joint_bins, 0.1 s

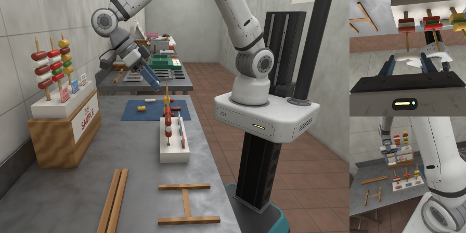R joints 21 30 97 12 91 14, 467 -105 262, -49 40 -77, -63 -78 -1, 61. Torso joints 532. Base. Camera 908 454 451, -63 -67 -39, -73 68 1

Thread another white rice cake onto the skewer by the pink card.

127 126 132 128 126 128 128 128 128 128 128
